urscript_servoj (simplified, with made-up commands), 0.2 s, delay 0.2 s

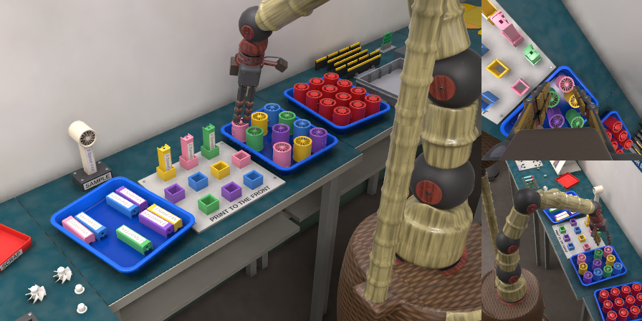R joints -22 5 12 109 -12 38 -33, 570 178 924, 31 -2 -95, 85 -45 28, 53. Torso joints 46. Base. Camera -565 781 1660, 72 -38 -58, -47 -88 -1
servoj([-0.3787, 0.0944, 0.2118, 1.8963, -0.2083, 0.6610, -0.5784])
rq_move(153)
set_torso([0.046])
set_base([0.000, 0.000, 0.0000])

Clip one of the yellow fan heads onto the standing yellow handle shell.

servoj([-0.1639, 0.2715, 0.1680, 1.7233, 0.0596, 0.9219, -1.3207])
set_base([0.000, 0.000, -0.0001])
